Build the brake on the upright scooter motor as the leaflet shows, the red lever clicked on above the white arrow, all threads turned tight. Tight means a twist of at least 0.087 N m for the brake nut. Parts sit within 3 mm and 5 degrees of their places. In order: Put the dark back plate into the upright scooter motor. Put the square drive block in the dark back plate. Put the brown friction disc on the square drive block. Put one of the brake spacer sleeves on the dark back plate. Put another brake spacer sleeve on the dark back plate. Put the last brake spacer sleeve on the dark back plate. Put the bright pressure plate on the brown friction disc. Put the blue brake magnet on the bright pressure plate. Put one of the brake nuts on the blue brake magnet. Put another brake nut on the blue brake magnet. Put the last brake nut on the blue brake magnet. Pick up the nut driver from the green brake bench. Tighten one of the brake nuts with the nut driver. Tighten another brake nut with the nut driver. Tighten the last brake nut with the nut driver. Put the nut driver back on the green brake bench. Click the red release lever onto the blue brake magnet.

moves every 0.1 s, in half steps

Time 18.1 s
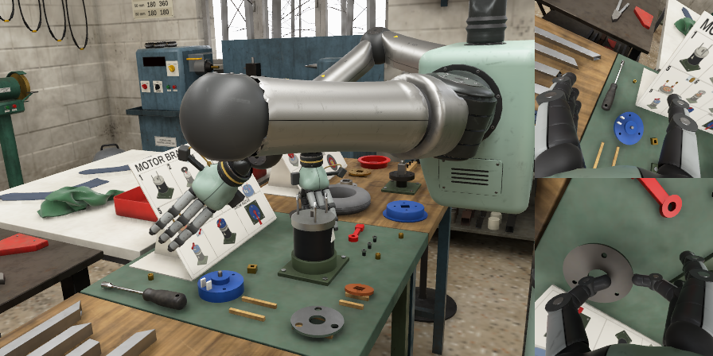C517 R525621565500600500536500407027t500473631i523583642m500518631r477583642e577514605 L455586479429562534525477594126t500576645i523426647m500426647r477426647e490524385

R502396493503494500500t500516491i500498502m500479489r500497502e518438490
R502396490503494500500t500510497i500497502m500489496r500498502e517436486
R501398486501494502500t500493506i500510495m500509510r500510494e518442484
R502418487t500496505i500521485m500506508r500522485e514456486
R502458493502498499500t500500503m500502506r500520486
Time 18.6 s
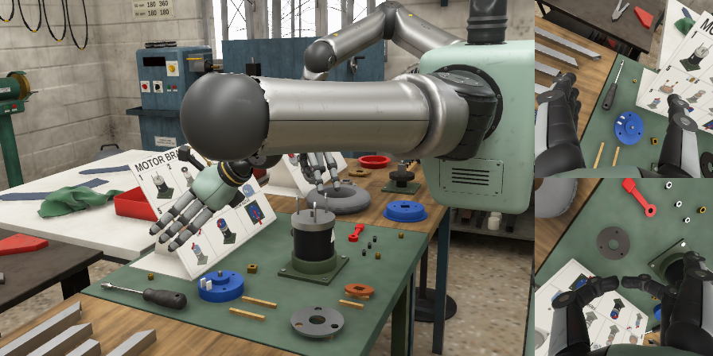C517 R525596563498600502540503408002t500485627i523587641m500504627r477586641e583499602 L455586479429562534525477594126t500576645i523426647m500426647r477426647e490524385

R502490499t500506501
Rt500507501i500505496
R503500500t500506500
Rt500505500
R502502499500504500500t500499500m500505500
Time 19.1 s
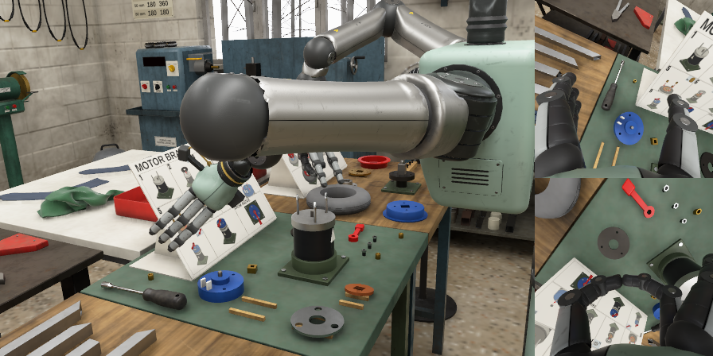C517 R525593562499600503540503409000t500490629i523603629m500505631r477602629e583498601 L455586479429562534525477594126t500576645i523426647m500426647r477426647e490524385

R497516500500514500500t500495500m500508500
R494534502498528501500t500491501m500511500
R488550505498542501500t500489501m500512500
R485562504498554501500t500489500m500512500
R486566502498556501500t500488500m500512500
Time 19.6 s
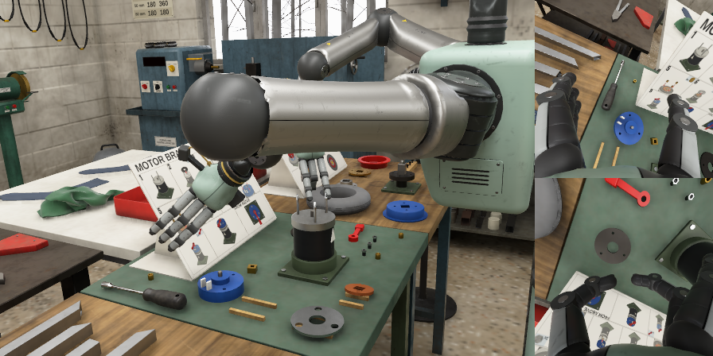C517 R522604563499600502511502401022t500480630i523603629m500519631r477602629e578505602 L455586479429562534525477594126t500576645i523426647m500426647r477426647e490524385

R487570503498560501500t500489499m500511500e470548499
R487570503498560501500e472548498
R487568503498558501500e476550499
R488564502498554501500e482546500
R491556502498548501500
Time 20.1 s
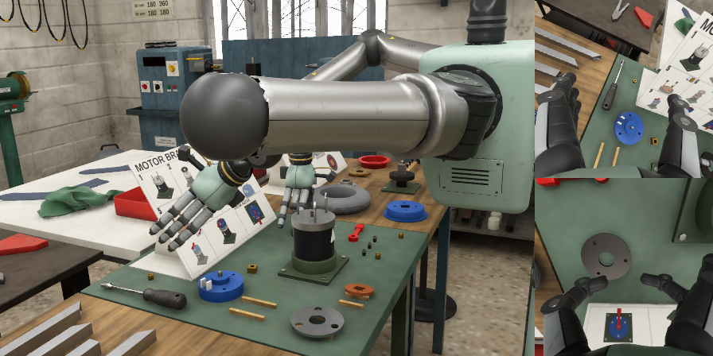C517 R518623564500600500457500410043t500469628i523603629m500530631r477602629e571518602 L455586479429562534525477594126t500576645i523426647m500426647r477426647e490524385

R496542501501536502500
R498528501501524502500
R502512499
R502502499498502501500
R503498500
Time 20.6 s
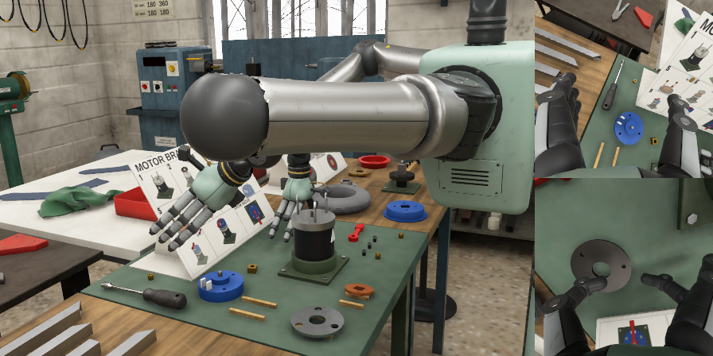C517 R516630564500600500440500420044t500469629i523603629m500530631r477602629e570523602 L455586479429562534525477594126t500576645i523426647m500426647r477426647e490524385

R503498500500500500500
R503502500
R501518502
R503532503
R504532502
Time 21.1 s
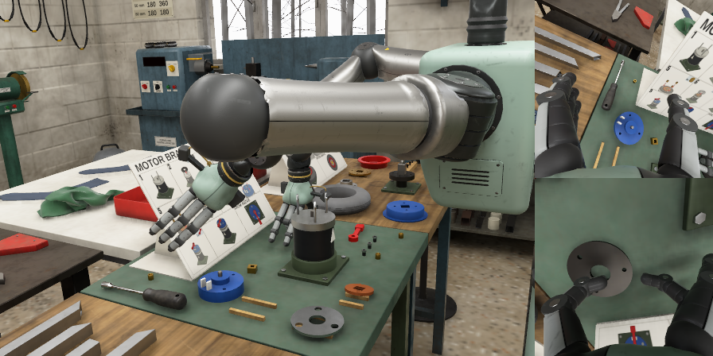C517 R516634564500600500440500420044t500469629i523603629m500530631r477602629e569526602 L455586479429562534525477594126t500576645i523426647m500426647r477426647e490524385

R503526500
hold
R503502500
hold
hold
R503500500t500504500m500498500
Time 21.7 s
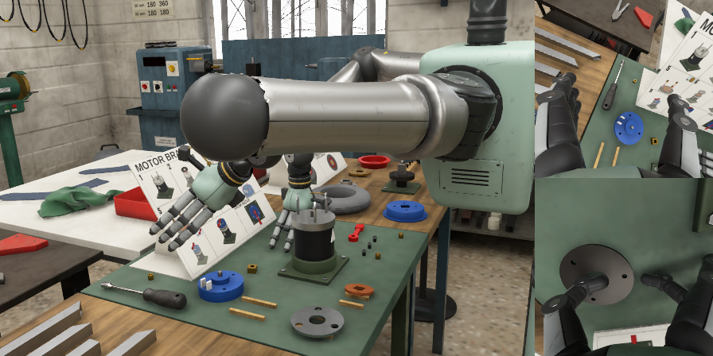C517 R516637564500600500440500420043t500469629i523603629m500530630r477602629e569528602 L455586479429562534525477594126t500576645i523426647m500426647r477426647e490524385

Rt500507500m500495500
hold
Rm500495500
Rt500498500m500496500
Rm500496501
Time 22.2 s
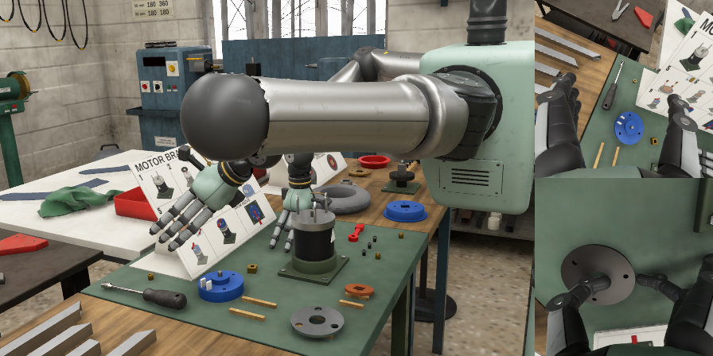C517 R517637564500600500440500420032t500474629i523603629m500524630r477602629e569528602 L455586479429562534525477594126t500576645i523426647m500426647r477426647e490524385

Rm500496501
Rm500495500
Rm500495500
Rm500498500
Rt500505499i500498502m500495498r500499501
Ri500496503m500496498r500496503
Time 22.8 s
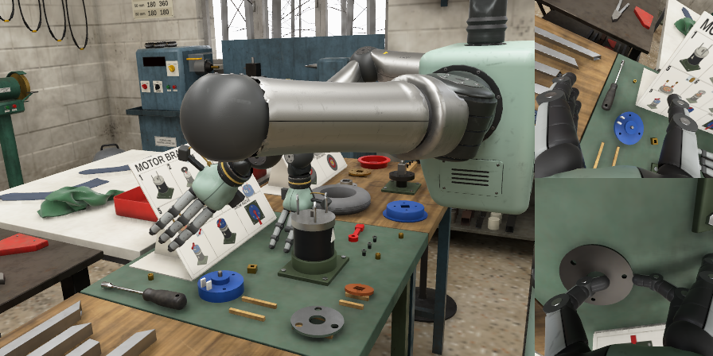C517 R516637564500600500440500420029t500472629i523602629m500519630r477602629e568528601 L455586479429562534525477594126t500576645i523426647m500426647r477426647e490524385

Rt500506499i500495504m500495498r500495504
R503496500i500495504r500495504
R503496500
R503496500r500497503
Ri500497502m500494498r500497502
Rt500506498i500497503m500492497r500496503
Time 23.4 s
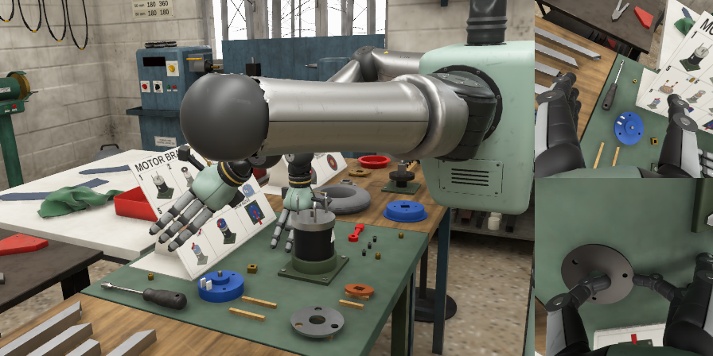C517 R517637564500600500440500420027t500474630i523598633m500519630r477598633e569528602 L455586479429562534525477594126t500576645i523426647m500426647r477426647e490524385

hold
Rt500507497i500496503m500491496r500496503
R500496500t500508496i500499500m500490495r500495503
R501494502
R503494500t500509496i500496503m500488494r500495503
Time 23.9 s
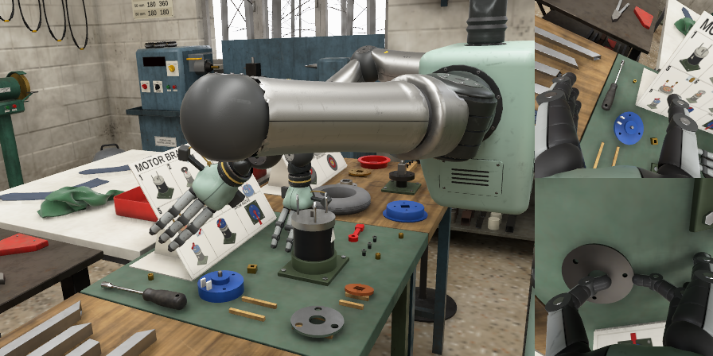C517 R516636564500600500440500420027t500474630i523595635m500519631r477594636e569528602 L455586479429562534525477594126t500576645i523426647m500426647r477426647e490524385

R503492500i500495504m500487494
R503490500
R502488499t500510495i500496503m500486493r500497502
R502486499t500511494m500486493r500497502
R502484499
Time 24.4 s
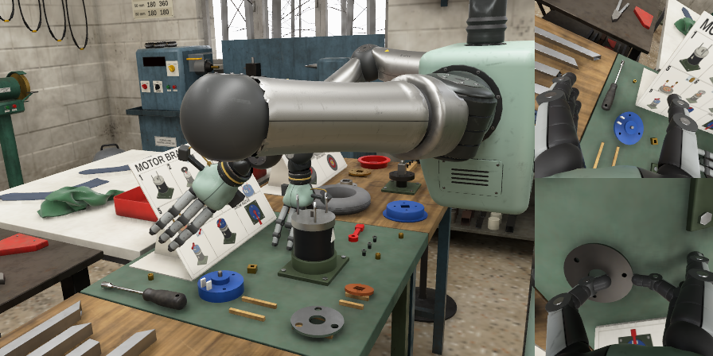C517 R517635564500600500440500420027t500474631i523590639m500518631r477590638e569526602 L455586479429562534525477594126t500576645i523426647m500426647r477426647e490524385

R503480500t500513493m500484492r500497502
R502478499r500496502
R502472499t500514492i500499500m500483491r500496502
R502460499502500499500e499474496
R502444499502498499500t500515491i500498501m500482490r500497502e500464494
